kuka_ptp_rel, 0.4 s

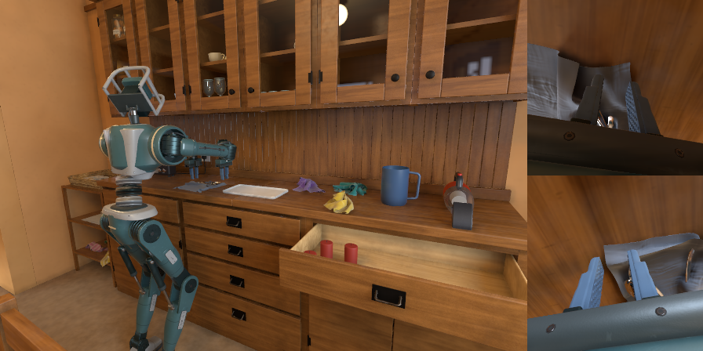R joints 79 15 -79 67 -103 93 140, 555 -66 236, 0 1 -100, -100 -1 0, 30. L joints 82 35 -89 89 84 -87 -35, 504 156 228, 0 -1 -100, 100 0 0, 28. Torso joints 439. Base. Camera -770 -1289 599, 80 56 -20, 57 -82 -3

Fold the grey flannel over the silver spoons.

R: PTP_REL {A1 -2.06, A2 -0.47, A3 -1.04, A4 -1.37, A5 -1.17, A6 -2.34, A7 -0.73}
R: GRIP(17.7)
L: PTP_REL {A1 -1.91, A2 -0.35, A3 -0.63, A4 -1.00, A5 -1.45, A6 1.76, A7 -0.38}
L: GRIP(18.5)
